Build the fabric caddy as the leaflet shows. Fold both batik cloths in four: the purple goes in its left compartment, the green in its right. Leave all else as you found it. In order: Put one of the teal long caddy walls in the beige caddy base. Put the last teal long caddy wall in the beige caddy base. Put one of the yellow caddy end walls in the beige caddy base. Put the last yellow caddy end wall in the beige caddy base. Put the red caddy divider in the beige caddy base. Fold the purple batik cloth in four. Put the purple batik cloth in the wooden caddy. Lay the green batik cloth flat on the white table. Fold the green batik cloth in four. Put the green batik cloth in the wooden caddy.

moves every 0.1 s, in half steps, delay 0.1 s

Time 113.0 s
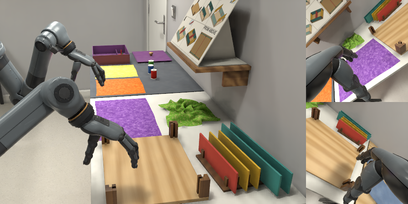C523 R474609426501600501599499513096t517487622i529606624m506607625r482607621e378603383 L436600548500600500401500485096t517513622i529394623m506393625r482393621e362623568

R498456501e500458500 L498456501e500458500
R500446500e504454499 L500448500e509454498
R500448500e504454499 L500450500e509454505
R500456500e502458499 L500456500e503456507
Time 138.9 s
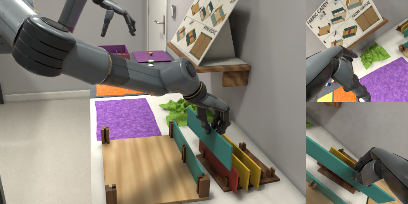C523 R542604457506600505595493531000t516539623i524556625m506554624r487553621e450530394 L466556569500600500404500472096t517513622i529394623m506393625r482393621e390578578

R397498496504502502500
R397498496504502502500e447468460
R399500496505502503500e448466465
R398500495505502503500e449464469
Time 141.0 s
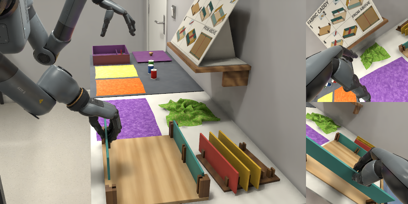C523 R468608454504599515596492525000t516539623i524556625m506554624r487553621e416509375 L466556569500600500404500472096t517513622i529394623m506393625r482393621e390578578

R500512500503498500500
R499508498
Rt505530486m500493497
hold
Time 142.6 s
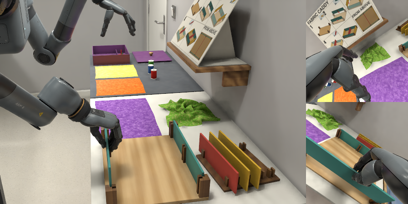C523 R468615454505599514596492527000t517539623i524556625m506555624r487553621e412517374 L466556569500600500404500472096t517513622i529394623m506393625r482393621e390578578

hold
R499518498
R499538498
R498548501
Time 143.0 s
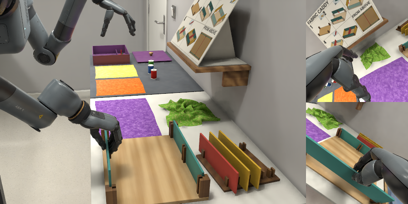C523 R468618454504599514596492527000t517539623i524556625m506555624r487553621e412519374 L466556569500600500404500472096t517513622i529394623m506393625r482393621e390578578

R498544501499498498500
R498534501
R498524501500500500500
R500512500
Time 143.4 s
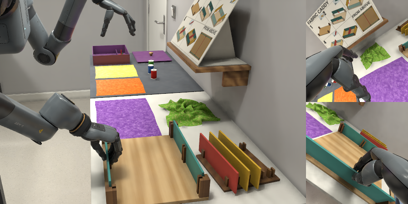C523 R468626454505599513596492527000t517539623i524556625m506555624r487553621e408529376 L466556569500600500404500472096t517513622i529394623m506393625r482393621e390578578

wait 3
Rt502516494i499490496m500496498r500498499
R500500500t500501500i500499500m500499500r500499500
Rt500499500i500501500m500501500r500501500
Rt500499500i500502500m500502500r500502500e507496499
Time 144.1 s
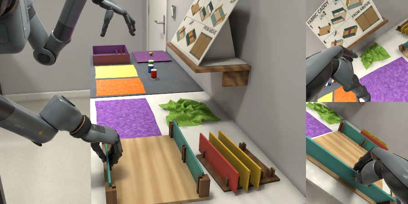C523 R468627454505599514596492527002t517537624i524557625m506555625r487553621e408530376 L466556569500600500404500472096t517513622i529394623m506393625r482393621e390578578

R499500498t500499500i500502500m500503500r500503500
Rt500498500i500502500m500503500r500503500
Rt500493500i501506500m500506500r499508500
Rt500494500
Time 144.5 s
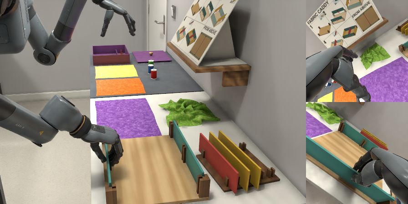C523 R468627454505599514596492527007t517535624i525559625m506558625r487557621e409529376 L466556569500600500404500472096t517513622i529394623m506393625r482393621e390578578

Ri500503500m500504500
R500482500
R501458502r500501500
R514442502
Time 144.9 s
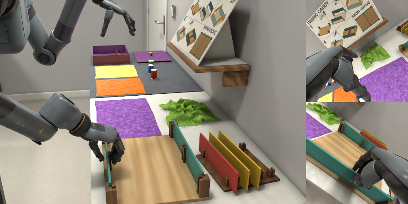C523 R468624454505599514596492527017t517530624i525563625m506563625r486563621e409528375 L466556569500600500404500472096t517513622i529394623m506393625r482393621e390578578

R531436503497500500500
R565450504
R600476507496498501500
R620494509494498499500
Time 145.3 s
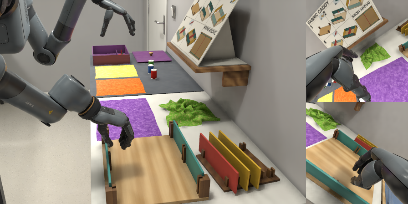C523 R478613454505599512596492527017t517530624i525563625m506563625r486563621e416518375 L466556569500600500404501472096t517513622i529394623m506393625r482393621e390578578

R624498511494498499500e564530523
R623498509494498499500
R623498509494498499500
R621502510496498498500
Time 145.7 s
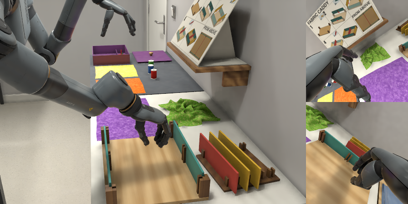C523 R504613456504600509595493529017t517530624i525563625m506563625r486563621e429525380 L466556569500600501404500472096t517513622i529394623m506393625r482393621e390578578

R624504511496498498500
R623508509494498499500
R623510509494500499500
R624512511495500497500e571522566
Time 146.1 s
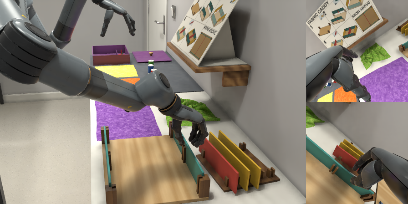C523 R531614458504600505595494531017t517530624i525563625m506563625r486563621e443532389 L466556569500600501404501472096t517513622i529394623m506393625r482393621e390578578

R623514509495498497500
R617514508494498499500
R609516508494500499500
R587512507496500498500
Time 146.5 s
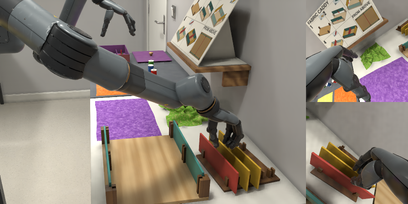C523 R557616460504600502595495532017t517530624i525563625m506563625r486564621e459535405 L466556569500600501404501472096t517513622i529394623m506393625r482393621e390577578

R562508504497500497500
R533504499
R510502497
hold
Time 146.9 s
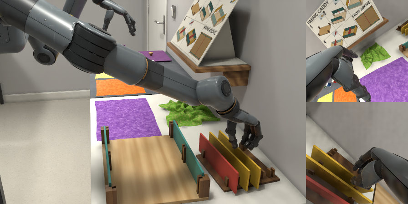C523 R569618461505600501594495532017t517530624i525563625m506563625r486564621e467537418 L466556569500600500404500472096t517513622i529394623m506393625r482393621e390577578

hold
hold
hold
R509512508
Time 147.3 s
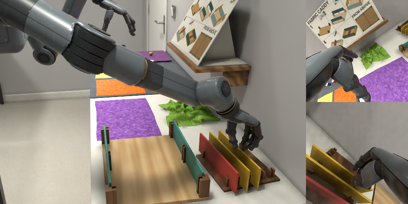C523 R569618460506600501595494532017t517530624i525563625m506563625r486564621e467537418 L466556569500600500404500472096t517513622i529394623m506393625r482393621e390577578

R516526513
R514534514500502500500
R511534507
R505532503
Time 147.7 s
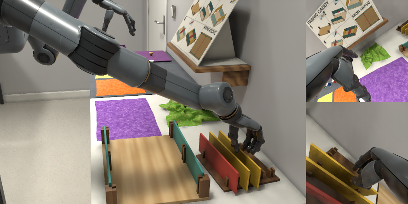C523 R571623463505600501595495531017t517530624i525563625m506563625r486564621e468540425 L466556569500600500404500472096t517513622i529394623m506393625r482393621e390577578

R500526500
R499516498
hold
hold
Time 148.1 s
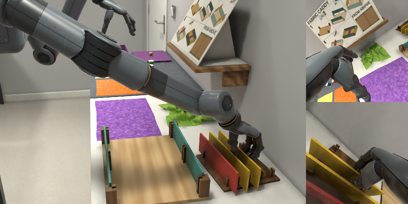C523 R572628463506600501595494531017t517530624i525563625m506563625r486564621e468543431 L466556569500600501404500472096t517513622i529394623m506393625r482393621e390577578

hold
R500500500t500506500i499493500m500495500r500495500
hold
Rt500506500i499492499m500495500r500495500
Rt500501500i499493499m500494500r500495500
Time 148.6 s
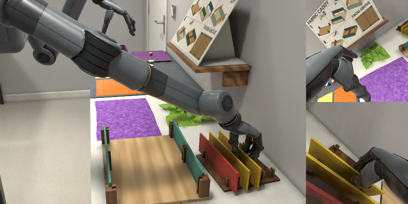C523 R572628463506600501595494531009t516533624i525559626m506560625r486560621e468543431 L466556569500600500404500472096t517513622i529394623m506393625r482393621e390577578

Rm500494500r500495500
Ri500499500m500494500r500495500
Rt501509498i500496499m500499499r501493500
Rt503521493i499490496m500497498
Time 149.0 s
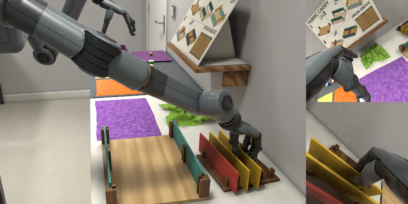C523 R572628463506600501595494531004t516533624i524554625m506553625r487554621e468543431 L466556569500600500404500472096t517513622i529394623m506393625r482393621e390577578

Rt504531487i499484493m500495496r500494498
Rt504532485i499483492m500493496r501493497
R500490500t504532485i499482491m500492495
R500472500m500492496
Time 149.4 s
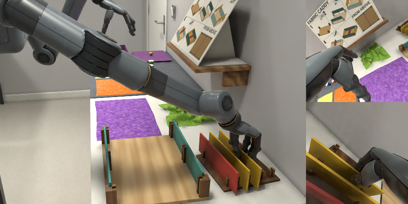C523 R572628463506600501595494531000t516536624i524553625m506553624r487552622e468543431 L466556569500600500404500472096t517513622i529394623m506393625r482393621e390577578

R502456499
R500448500
R500440500e504464463
R500432500
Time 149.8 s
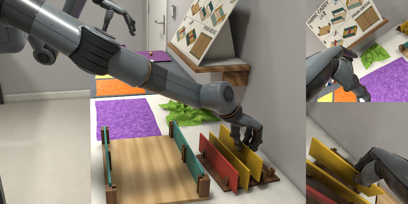C523 R572620463506600500595494531000t516537624i524553625m506553624r487552622e468539425 L466556569500600500404500472096t517513622i529394623m506393625r482393621e390577578

R500438500
R498448501
R500466500
R500484500
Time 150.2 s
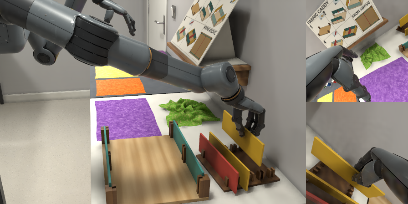C523 R572607463506600501595494531000t516537624i524553625m506553624r487551622e468532418 L466556569500600500404500472096t517513622i529394623m506393625r482393621e390577578

hold
hold
Rt505531486i498481491m500494497r501493497
R488500507500492500500
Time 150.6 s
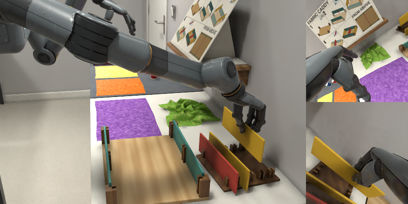C523 R572605463506600501595494531000t516537624i524553625m506553624r487551622e468531417 L466556569500600500404500472096t517513622i529394623m506393625r482393621e390577578

R468498518500482500500
R444498532500468500500
R424498546501456502500
R413500552501448502500
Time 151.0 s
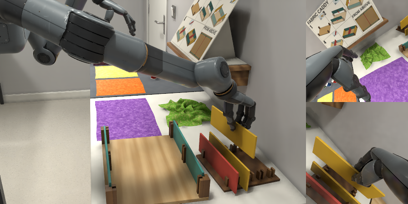C523 R564605468506600501588494547000t517537624i524554625m506553624r487550621e467530413 L466556569500600500404500472096t517513622i529394623m506393625r482393621e390577578

R407500557501444502500
R404500556501444502500e497468480
R407498557501444502500e501470489
R409498556501444502500e499482493
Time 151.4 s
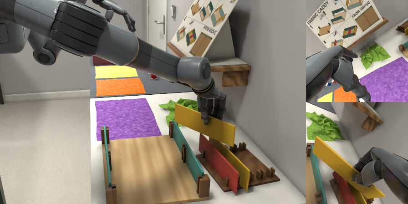C523 R544606480505600503563494578000t517537624i524554625m506553624r487550621e464525407 L466556569500600500404500472096t517513622i529394623m506393625r482393621e390578578

R406498558501444504500
R406496558501446504500
R407496560501446502500
R408498558501448502500
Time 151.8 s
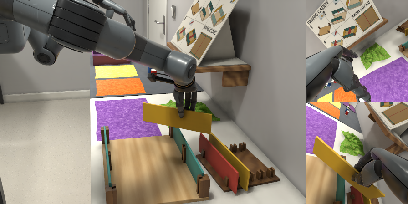C523 R524605492503600505527495596000t517537624i524554625m506553624r487550621e464522406 L466556569500600500404500472096t517513622i529394623m506393625r482393621e390578578

R408500558500448503500
R410502557500450503500
R411510556501454502500
R425514547501462502500e513518528
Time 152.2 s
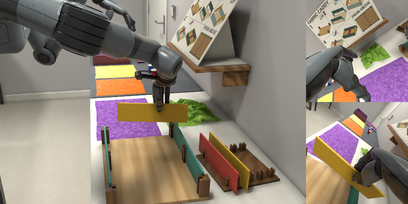C523 R505606504500600505490495599000t517537624i524554625m506552624r487550621e465525409 L466556569500600500404500472096t517513622i529394623m506393625r482393621e390578578

R445514534501474502500e510510522
R468510521501486502500t504531486m500495498
R486504508
R497500500
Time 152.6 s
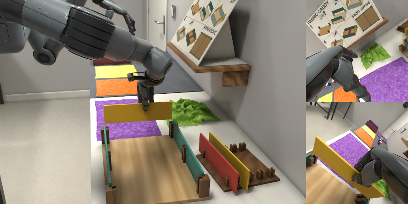C523 R495609511499600506473494596000t517537624i524554625m506553624r487550621e467528413 L466556569500600500404500472096t517513622i529394623m506393625r482393621e390577578

hold
hold
R501504502498498501500
R504508505498496504500
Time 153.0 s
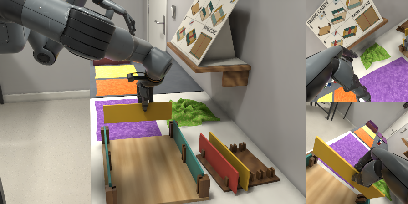C523 R495609511499600506473494596000t517537624i524554625m506553624r487550621e467528413 L466556569500600500404500472096t517513622i529394623m506393625r482393621e390577578

R505510506
R505508503500498503500
R503504500
Rt503531486i498480491m500496498r501493496
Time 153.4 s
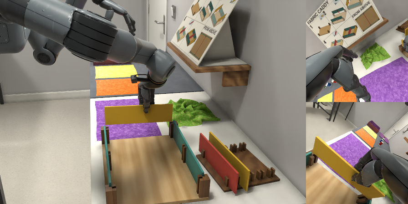C523 R496611512496600505472494596000t517537624i524554625m506553624r487550621e468530416 L466556569500600500404500472096t517513622i529394623m506393625r482393621e390577578

hold
hold
R501500502498500501500
hold
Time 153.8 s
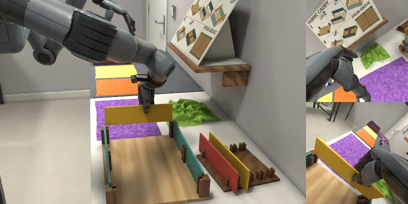C523 R495611512496600505471495596000t517537624i524554625m506552624r487549621e468530416 L466556569500600500404500472096t517513622i529394623m506393625r482393621e390577578

Rr500495497
R500498500501498502500
hold
hold
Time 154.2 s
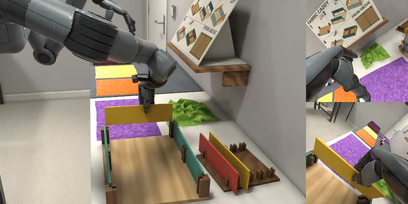C523 R496611512495600505471494595000t517537624i524554625m506553624r487550620e468530416 L466556569500600500404500472096t517513622i529394623m506393625r482393621e390577578

hold
R499500498498502501500
hold
R500500500500500503500
R500500500500500503500
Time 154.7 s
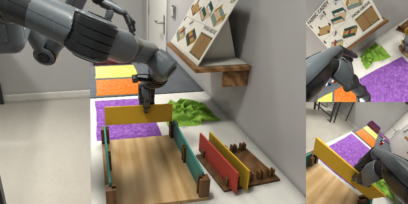C523 R496611512494600504472495596000t517537624i524554625m506553624r487550620e468530416 L466556569500600500404500472096t517513622i529394623m506393625r482393621e390577578

hold
hold
hold
R500504500
R502508499
